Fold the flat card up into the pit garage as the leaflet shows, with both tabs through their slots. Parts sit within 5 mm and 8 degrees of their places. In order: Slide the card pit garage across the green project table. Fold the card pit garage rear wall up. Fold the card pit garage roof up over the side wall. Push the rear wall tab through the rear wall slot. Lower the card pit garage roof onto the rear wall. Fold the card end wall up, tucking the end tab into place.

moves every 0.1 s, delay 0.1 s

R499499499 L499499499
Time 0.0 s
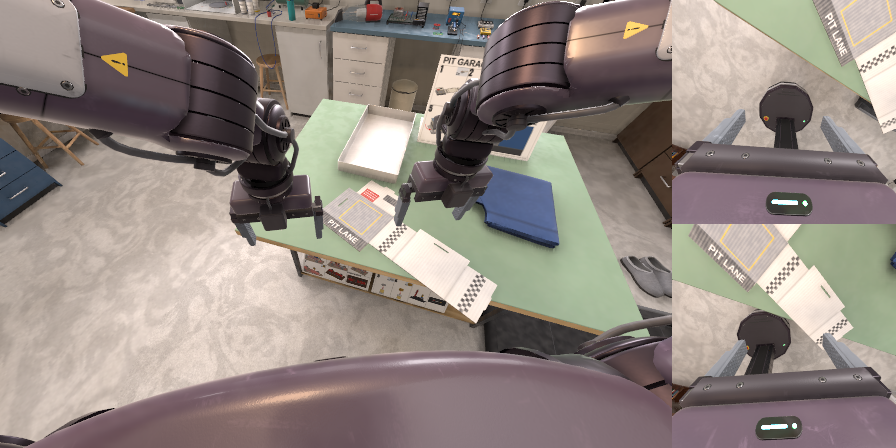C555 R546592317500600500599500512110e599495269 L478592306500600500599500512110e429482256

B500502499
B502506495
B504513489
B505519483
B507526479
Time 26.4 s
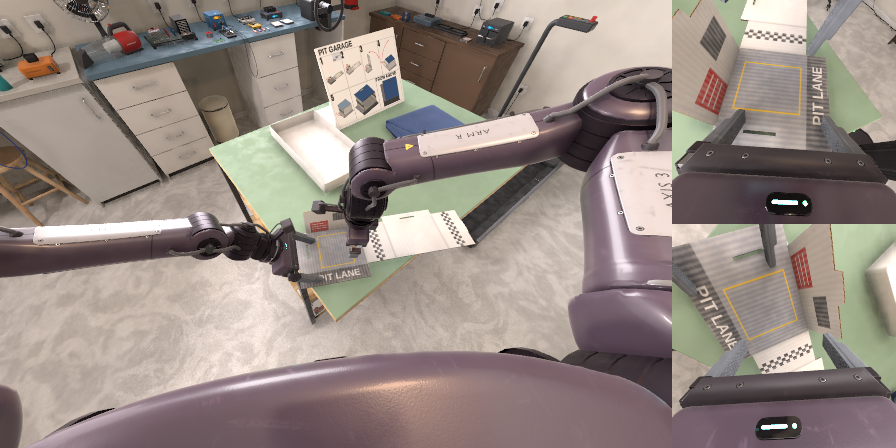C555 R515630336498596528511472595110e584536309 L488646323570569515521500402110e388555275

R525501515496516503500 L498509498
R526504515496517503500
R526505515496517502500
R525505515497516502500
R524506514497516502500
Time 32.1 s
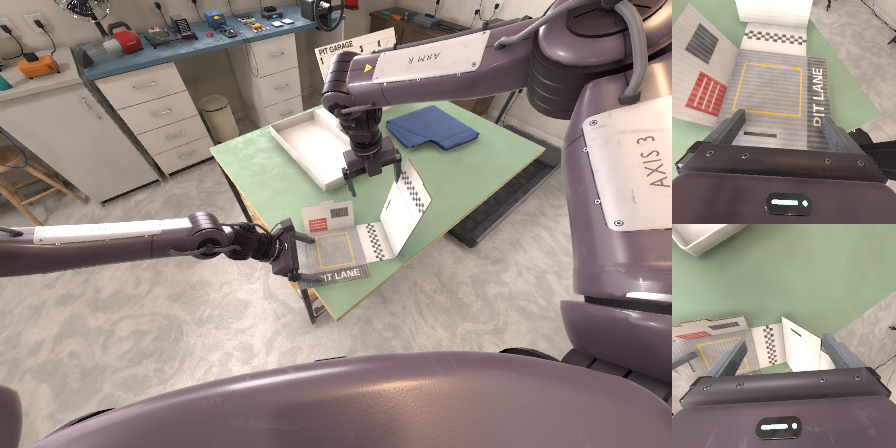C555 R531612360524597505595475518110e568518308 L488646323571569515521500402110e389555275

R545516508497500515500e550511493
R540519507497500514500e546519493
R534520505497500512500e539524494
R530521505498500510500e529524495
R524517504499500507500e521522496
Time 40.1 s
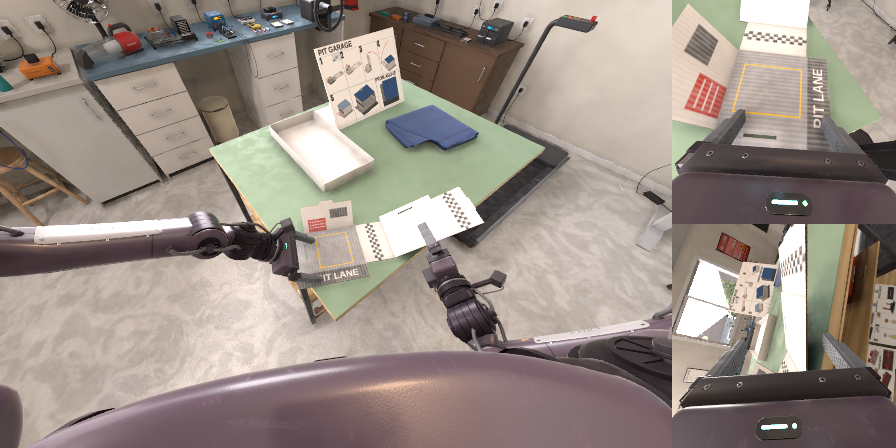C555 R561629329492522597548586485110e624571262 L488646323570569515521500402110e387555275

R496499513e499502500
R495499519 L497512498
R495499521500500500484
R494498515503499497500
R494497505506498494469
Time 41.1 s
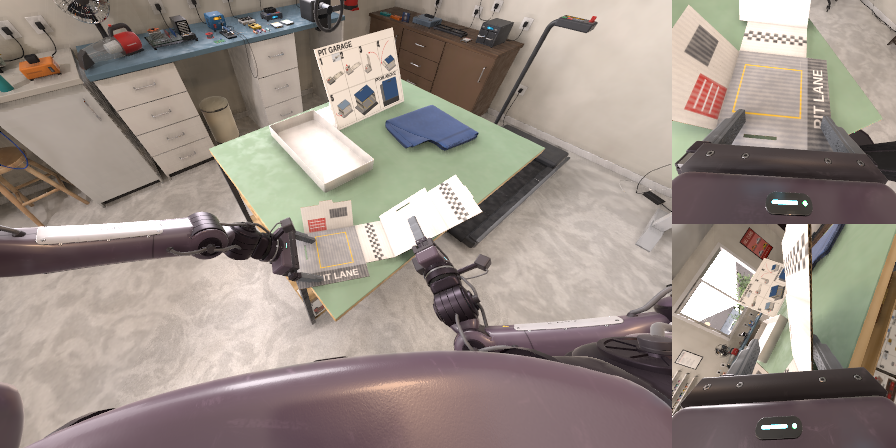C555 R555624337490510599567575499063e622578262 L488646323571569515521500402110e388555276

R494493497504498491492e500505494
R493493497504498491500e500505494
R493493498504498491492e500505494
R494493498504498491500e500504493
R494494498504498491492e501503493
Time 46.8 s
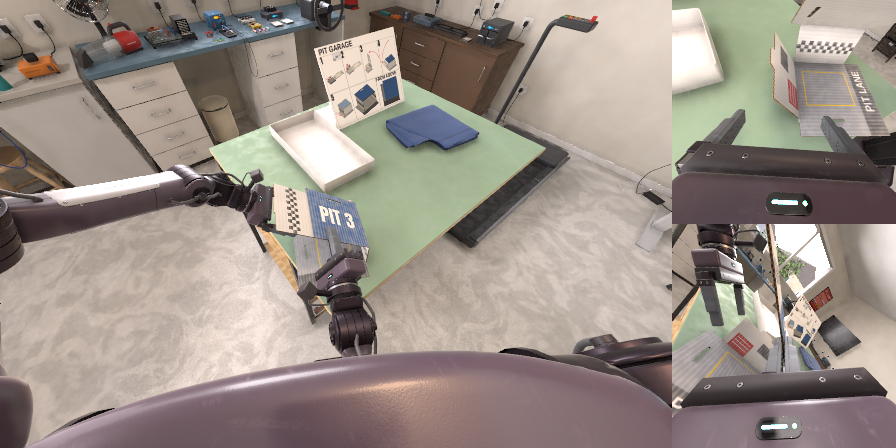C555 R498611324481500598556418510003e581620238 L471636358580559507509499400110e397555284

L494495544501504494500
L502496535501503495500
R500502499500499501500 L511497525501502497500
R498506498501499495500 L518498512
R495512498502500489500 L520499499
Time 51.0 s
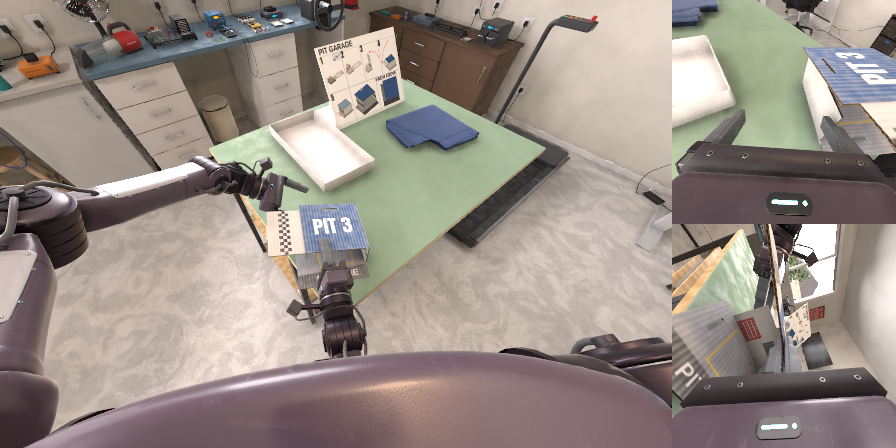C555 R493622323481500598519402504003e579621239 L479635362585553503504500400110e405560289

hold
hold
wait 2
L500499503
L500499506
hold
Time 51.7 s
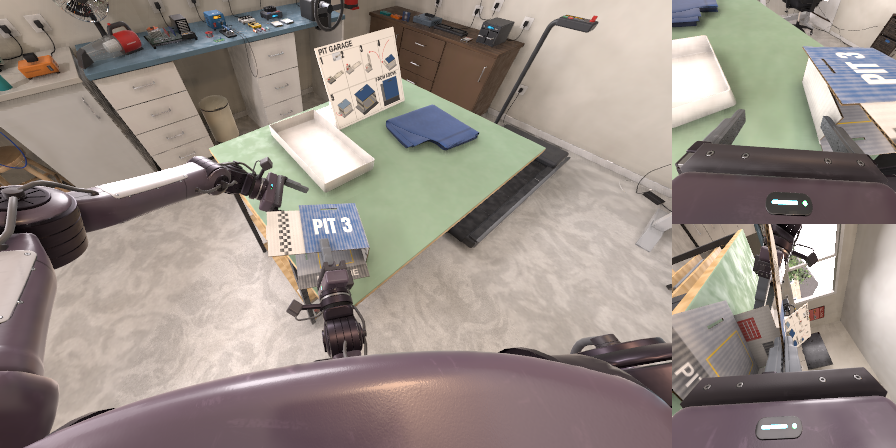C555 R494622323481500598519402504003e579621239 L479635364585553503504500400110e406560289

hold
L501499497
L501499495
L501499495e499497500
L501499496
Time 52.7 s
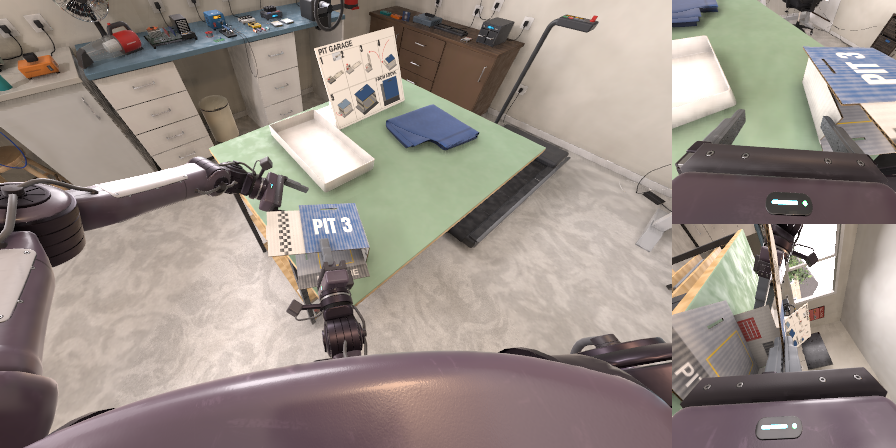C555 R493622323480500598518402503003e579621239 L479635363585553503504500400110e405559289

R501505500501500498500
R501504500500500498500
R501503500
hold
hold
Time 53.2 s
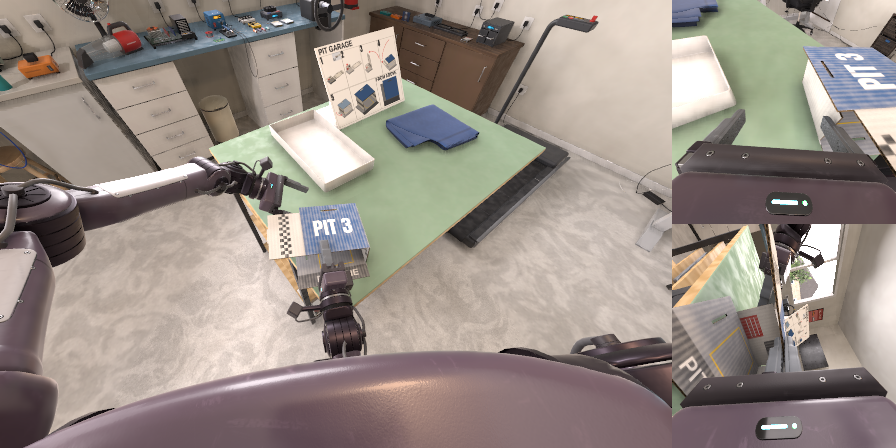C555 R493624323480500598513401503003e579621239 L479635363585553503504500400110e405559289

hold
R501503500500500499500
R501505500501500496500
R501506500501500495500 L498499502
R501506500501500495500 L495499505
R501505500501500495500 L490497509
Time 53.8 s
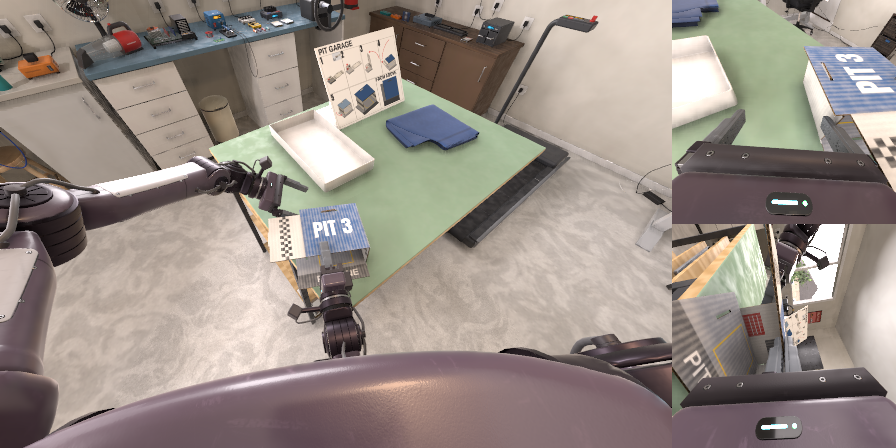C555 R493626323481500598505400501003e578621240 L478635364585553503503500400110e405559289

R501504499501500496500 L484493511
R501504499501500497500 L480480507500497504500
R501503499500500498500 L477469500499494508500
R501503499500500498500 L477469489499493509500
L480476478499494509500
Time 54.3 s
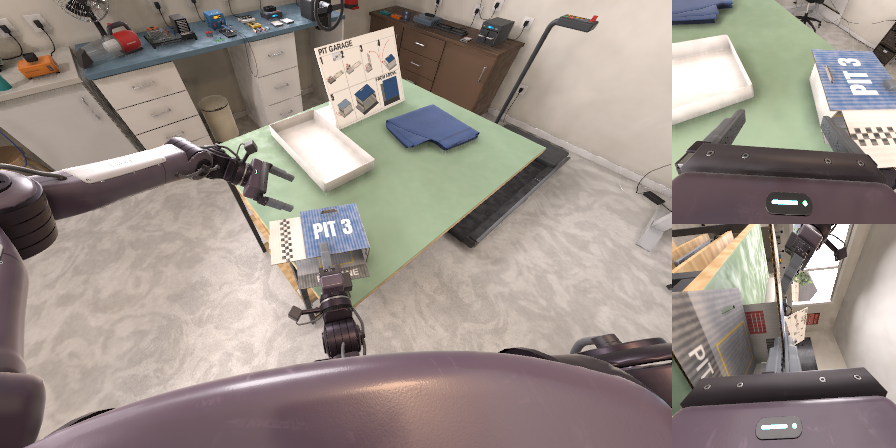C555 R493627323481500598500400499002e578621240 L467624365579561509511500401110e398548285

R501502499500500500500 L484484467499494509500
R501502499499500501500 L488492458499495508500e472480469
L494499455499497506500e478487472
L500504459499498503500e482495476
L503504475
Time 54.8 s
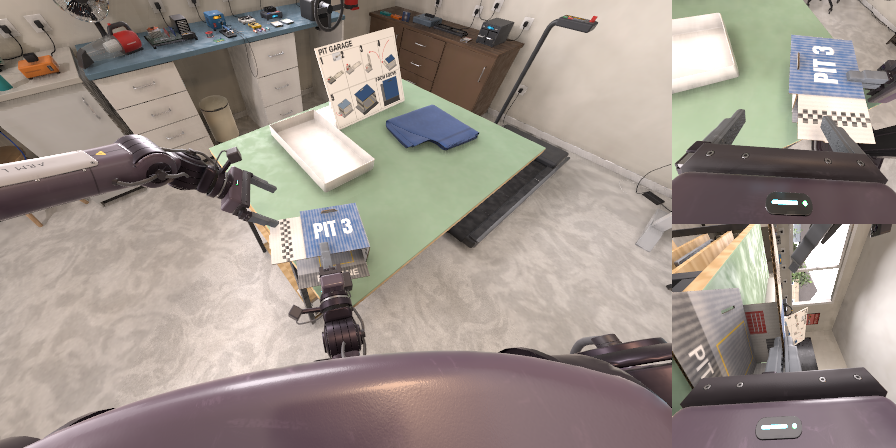C555 R493627324481500598500400500002e578621240 L461620345570570514520501402110e384539269

L502501492
hold
L501499500500500501500
hold
hold
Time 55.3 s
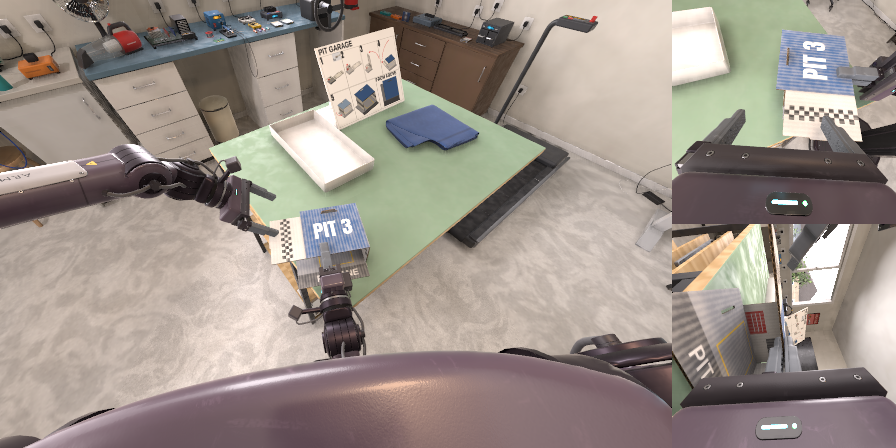C555 R493627323481500598500400500002e578621240 L462621342569571514520500402110e383539268

R501501499500500501500 L500508500
R501500499500500502500 L500518500
R501499499499500502500 L502524500
R501498499499500503500 L505525500
L510525500
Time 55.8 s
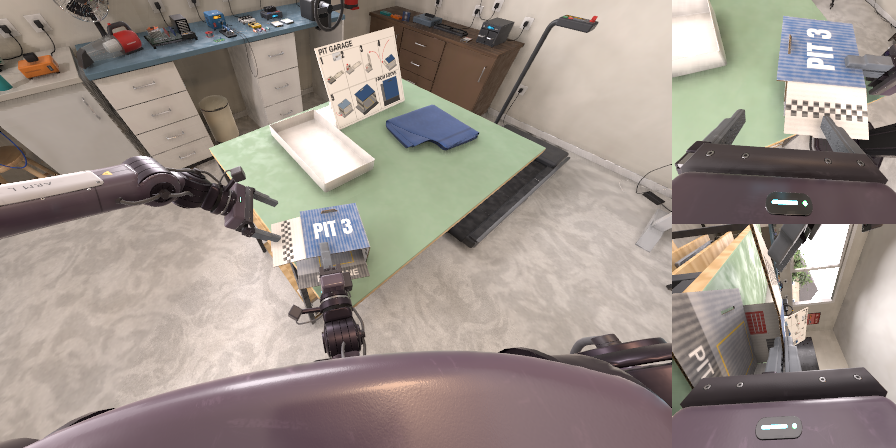C555 R493627323481500598502400501002e578621240 L462630343569571514520500402110e385544271

L513523501
L515518502
L515514502
L514510502
L514507502
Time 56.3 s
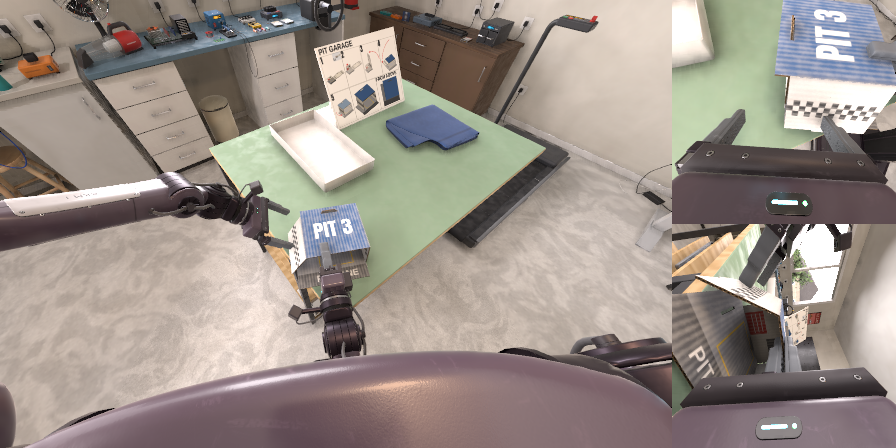C555 R494626323481500598502400501003e578621240 L469640344569571514520500402110e389549276

L513505501e508503509
L512502501e507501509
L509501501
L507500501
L505500500
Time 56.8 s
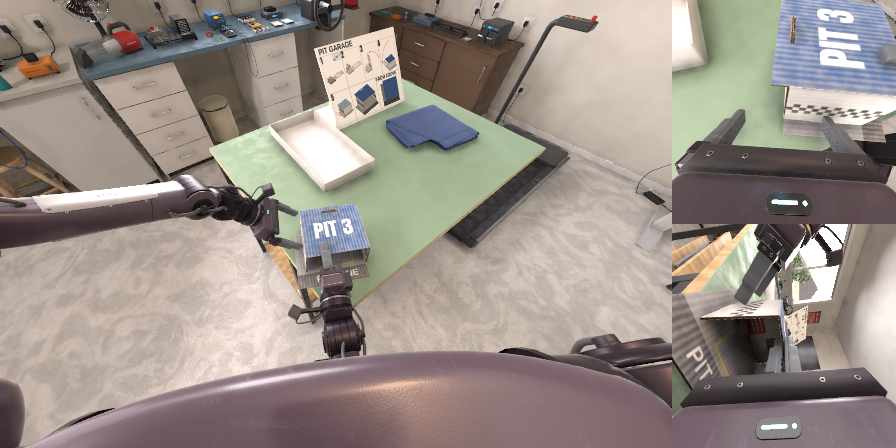C555 R494626323481500598503400501002e578621240 L474642345569571514520500402110e392550279

L503500500
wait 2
L502499499
hold
R499501499500499500500
R499502499500499499500
R500503499501499498500
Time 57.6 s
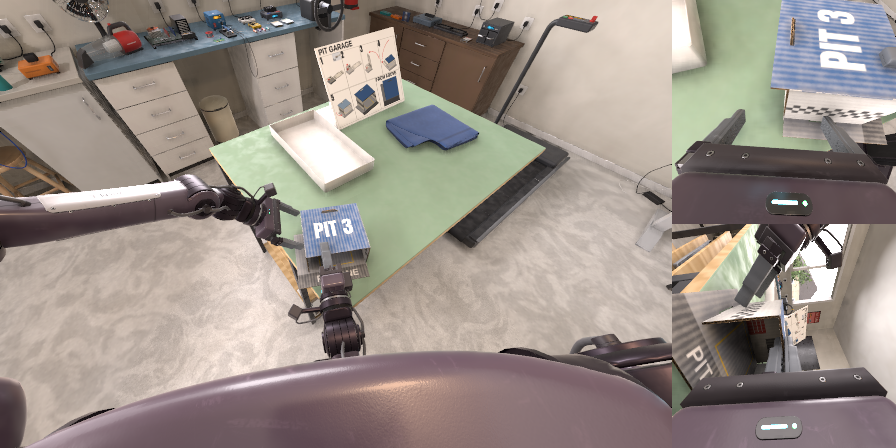C555 R494627323481500598502400500002e578621240 L475642345569571514519500402110e392551280

R500504499501499497500
R500504499500499497500
R501505499500499497500
hold
hold
hold
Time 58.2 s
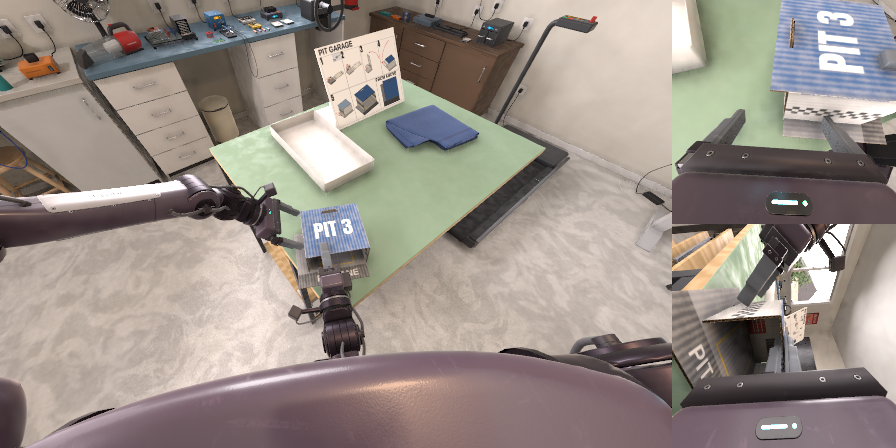C555 R494627324481499598499400499002e578621240 L475642345569571514519500402110e392551280

R500503499499500500534 L500499499
R500501499499500501538 L498499499
R500500499 L494499499
R501499498500499500500 L491497497
R501499497 L487492496
R502499494 L485487495
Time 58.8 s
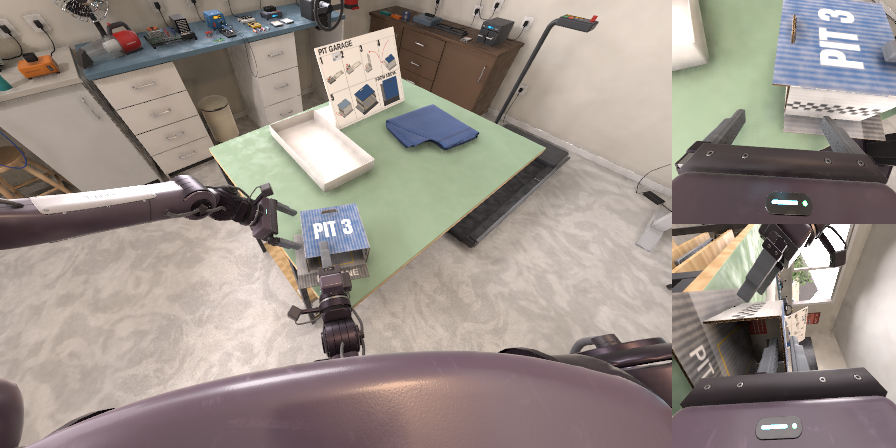C555 R493627323481500598500400500030e578621239 L472641344569571514520500402110e390549277

R504499487e501499484 L484485496
R505499480e502498474 L485485496
R506499477e503496474 L485485495
R506497477e505495480 L484486496
R508494476 L485486496
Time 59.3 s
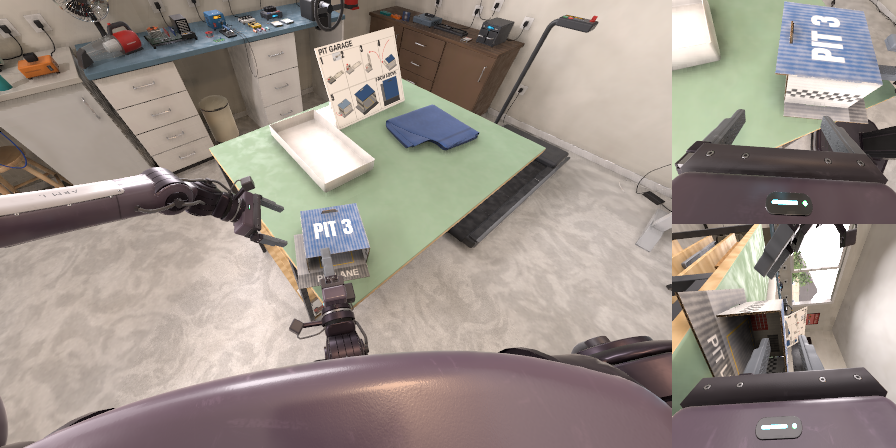C555 R495627314481500598500400500040e580619228 L462633343569571514520500402110e384545271

R510491475e510493481 L486487497
R512487473e511490476 L492492498
R512486474e511490480 L499496498
R508491484
hold
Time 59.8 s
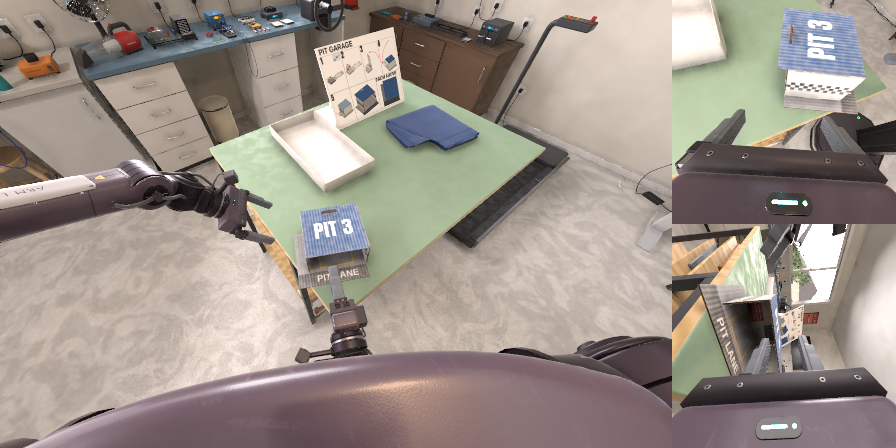C555 R500621301480500598500400500040e586614219 L457629342569571514520500402110e382543268

hold
hold
hold
hold
hold
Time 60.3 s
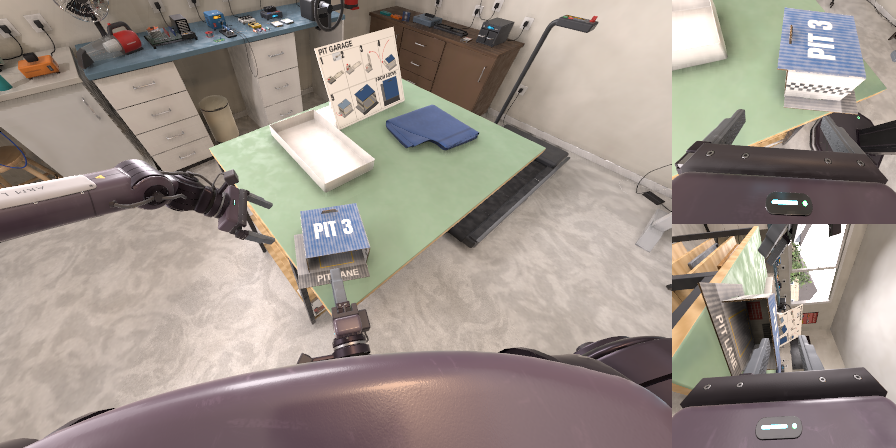C555 R501620301481500598500400500040e586614219 L457629342569571514520500402110e382543268

hold
hold
hold
hold
hold
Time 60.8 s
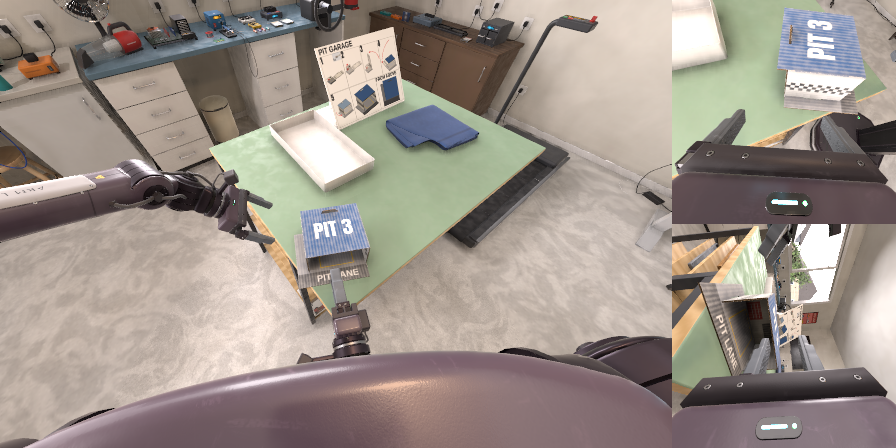C555 R500620301481500598500400500040e586614219 L457629342569571514520500402110e382543268

hold
hold
hold
hold
hold
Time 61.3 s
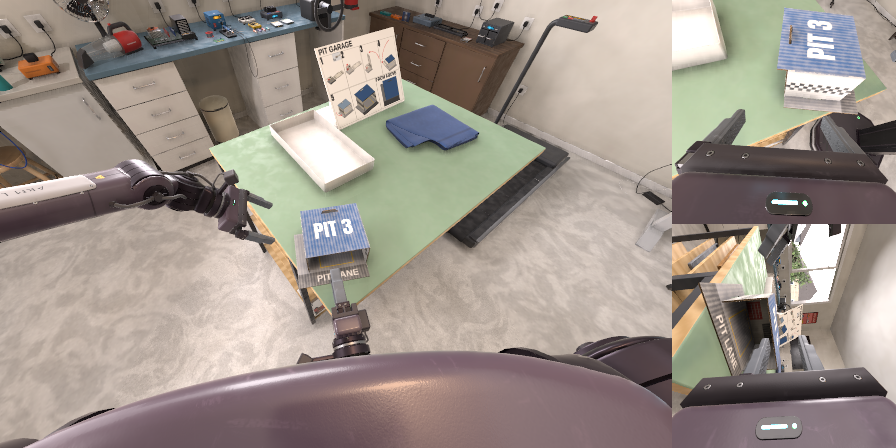C555 R500620301481500598500400500040e586614219 L457629342569571514520500402110e382543268

done
